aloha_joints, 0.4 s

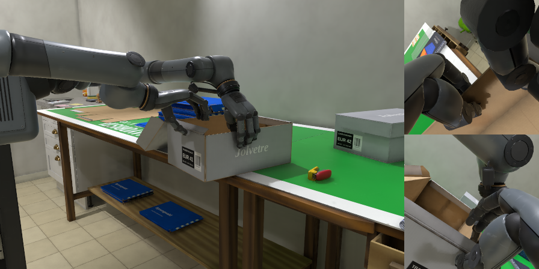R joints 104 -3 -80 67 -125 15 -132, 349 457 1006, 10 57 -82, 16 80 58, 45, tips 17 16 124, 26 78 125, 6 79 125, -15 78 121. L joints -46 80 45 114 88 -56 -11, 437 554 952, 2 13 -99, -97 23 1, 0, tips 17 -39 123, 24 -52 124, 6 -51 124, -13 -50 119. Torso joints 595. Camera 1017 -97 1157, -73 65 -21, 66 75 -1
[-0.795, 1.395, 0.782, 1.982, 1.530, -0.969, -0.197, 0.00, 0.017, -0.039, 0.123, 0.024, -0.052, 0.124, 0.006, -0.051, 0.124, -0.013, -0.050, 0.119, 1.812, -0.057, -1.398, 1.176, -2.175, 0.254, -2.309, 0.47, 0.017, 0.016, 0.124, 0.026, 0.078, 0.125, 0.006, 0.079, 0.125, -0.015, 0.078, 0.121, 0.595]

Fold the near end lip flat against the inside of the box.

[-0.797, 1.395, 0.781, 1.985, 1.523, -0.966, -0.192, 0.00, 0.024, -0.073, 0.103, 0.023, -0.035, 0.115, 0.006, -0.040, 0.117, -0.012, -0.045, 0.117, 1.803, -0.058, -1.401, 1.174, -2.180, 0.243, -2.311, 0.45, 0.017, 0.016, 0.124, 0.026, 0.076, 0.125, 0.006, 0.077, 0.124, -0.016, 0.076, 0.121, 0.595]
